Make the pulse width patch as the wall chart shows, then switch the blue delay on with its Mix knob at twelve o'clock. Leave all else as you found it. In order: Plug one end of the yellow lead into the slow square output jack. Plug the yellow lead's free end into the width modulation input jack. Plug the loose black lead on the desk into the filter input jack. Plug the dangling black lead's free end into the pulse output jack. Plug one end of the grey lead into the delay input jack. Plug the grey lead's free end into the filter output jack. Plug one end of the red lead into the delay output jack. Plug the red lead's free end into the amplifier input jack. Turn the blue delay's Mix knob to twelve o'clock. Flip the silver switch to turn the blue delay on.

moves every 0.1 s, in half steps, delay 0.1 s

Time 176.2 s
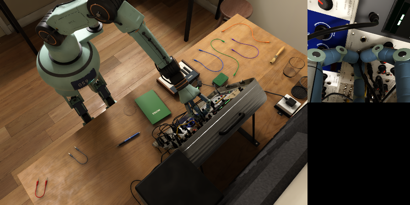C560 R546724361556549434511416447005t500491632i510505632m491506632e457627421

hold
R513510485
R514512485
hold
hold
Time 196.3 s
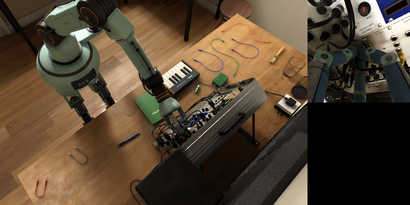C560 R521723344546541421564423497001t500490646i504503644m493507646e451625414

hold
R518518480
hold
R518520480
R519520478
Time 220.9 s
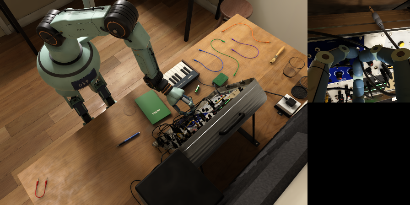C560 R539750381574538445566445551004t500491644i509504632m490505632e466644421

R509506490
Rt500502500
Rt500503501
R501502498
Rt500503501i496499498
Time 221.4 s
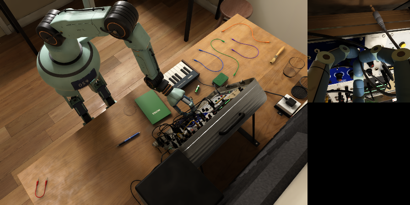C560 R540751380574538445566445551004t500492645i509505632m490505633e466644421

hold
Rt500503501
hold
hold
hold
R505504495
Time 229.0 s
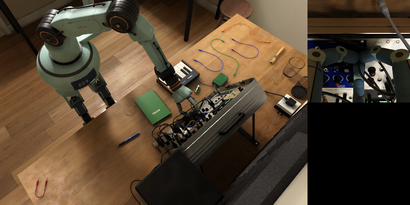C560 R542752379556550434582457537002t500491631i507504633m491505632e468643427

R512512487
hold
R513512485
hold
hold
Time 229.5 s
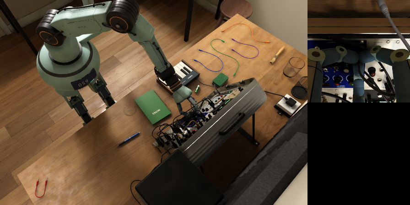C560 R542752379556550434582457537003t500491631i507504632m491505632e468643427

hold
R509510490t500513492i482489484m519489485
R506506493t500505496i490495491m510494491
R501504498t500492500i505503498m497502498
R498500501t500485502i513508500m489507500
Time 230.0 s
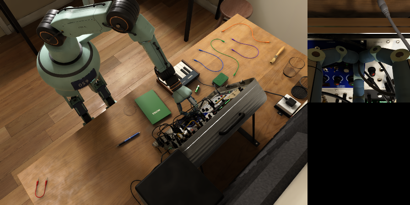C560 R542752379556550434582457537004t500490631i508504631m491505631e468643427

Rt500484502i515509501m487508501
Rt500490502i514508502m487508502
Rt500497500i510505501m491506501
R499500502m494504501
R496498505t500501500
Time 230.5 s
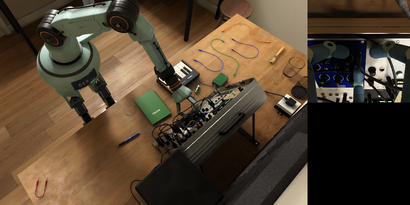C560 R542752379556550434582457537038t500475633i524514632m476514632e468642427

R493494509m499501501
R491492510i500500501m501500501
R490488514i499499501m502499501
R481482522i498499501m503499500
R475478530i497499500m503498499
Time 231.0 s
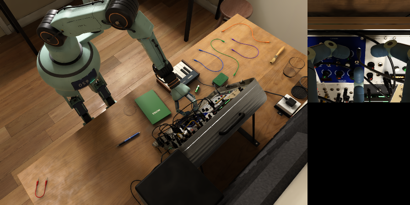C560 R539749383556550434582457537037t500476633i524514633m476514633e467638429

R472476534i497499500m503498499
R472476534i497499500
R472476532
R473476530
R476478527
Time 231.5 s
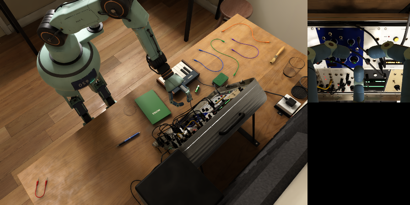C560 R531742392556550434582457537032t500476633i521512633m479512633e463630434

R480484521
R490492512
R499496504
R500500500
hold
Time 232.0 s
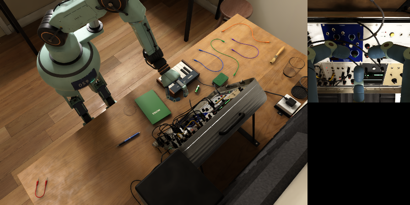C560 R529740395556550434582457537032t500476633i521512633m479512633e462627436

hold
hold
hold
hold
Rt500492506i507504506m493504507
Rt500474514i523513514m477513515
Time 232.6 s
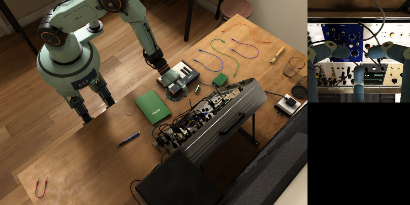C560 R529740395556550434582457537032t500476633i521512633m479512633e462627436

Rt500459515i537521515m463522515
Rt500452507i542524507m458524507
Ri531518500m469518500
Rt500481497
Rt500493499
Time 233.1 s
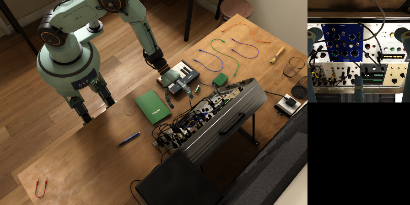C560 R529740395556550434582457537140t500422647i568539648m432539648e462627436

hold
hold
hold
Rt500500498i499499499m500500499
Rt500512504i487492504m512493504
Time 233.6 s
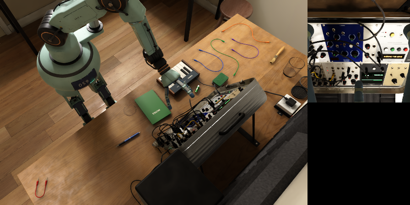C560 R529740395556550434582457537142t500418647i571541647m429541647e462627436

Rt500522507i485491505m515491505
Rt500522506i485491504m515491504
Rt500523504i485491503m515491503
Rt500521502i485491502m515491502
Rt500519501i485491501m515491501
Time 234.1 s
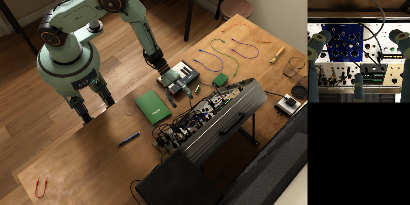C560 R529740395556550434582457537095t500449654i549528652m450529652e462627436

Rt500514499i485491500m515491500
Rt500509498i485491499m515491499
Rt500508497i485492498m515492498
Rt500509497i488493498m513493498
Rt500510496i491495497m510495497
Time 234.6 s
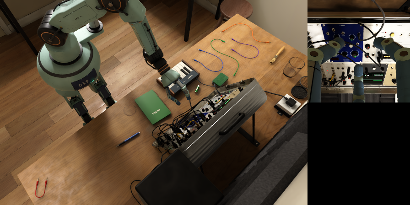C560 R529740395556550434582457537049t500467651i528516651m471516651e462627436

R499500502499500502500t500508495i493496496m507496496
R504506507502496509500
R508512515507490519500t500502498i498499498
R512518522510486532500
R515522529513480541500
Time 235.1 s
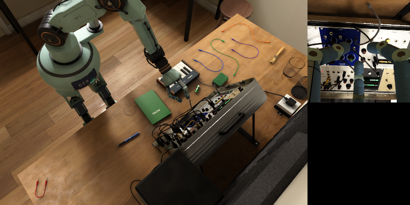C560 R530742398552560440585467541033t500475647i521512647m479512647e461626436

R516524533515478544500
R516522532515480542500
R516518525512484532500
R512512518509488521500
hold
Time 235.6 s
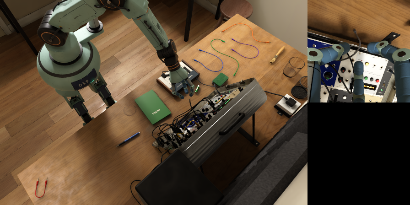C560 R534748406538581455585489552033t500475647i521512647m479512647e461626437

hold
R498502499
hold
R500502500498498501500t500501500i499500500m501499500
R501508498490488507500t500506498i491495497m508495497
R502516499477476514500t500503500i497498500m503498500
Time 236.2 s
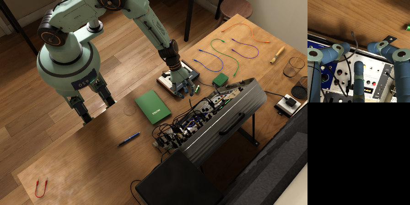C560 R534749406537581455583492554032t500476647i521512647m479512647e461627437

R505524495465466521500t500508497i489494495m511494495
R508528492455456527500t500498501i501501501m499501501
R512530487450454530500t500499501i502501501
R513530483450456530500
R514528479463470521500
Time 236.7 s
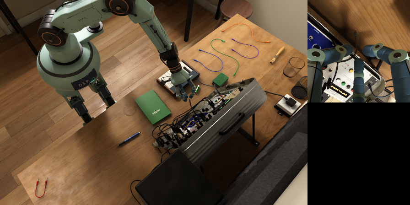C560 R536756403538571440556534576023t500479646i516509646m483510646e469638440

R515526477476484510500
R513526477489494503500
R510524480496502501500
R507520483
R505514489501502498500
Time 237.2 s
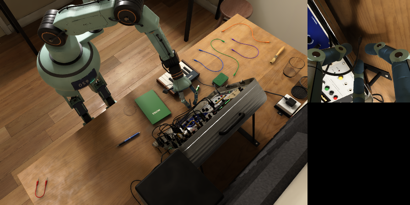C560 R539763397539564433545550574025t500479647i517510646m482510646e473647439

R502508494
hold
R500500500
hold
Rt500504500i497499500m503498500
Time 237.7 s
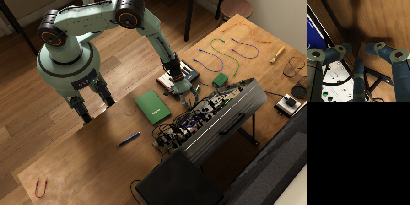C560 R540764396539564433546550574025t500479647i517510646m482510646e473648438

R504506495t500506498i493496497m507496497
R507512490498502499500t500503500i498499500m503498500
R508514486t500507497i491495496m509495496
R506514487t500499501i502501501m498501501
R508512488498500499500t500506497i492495496m508495496
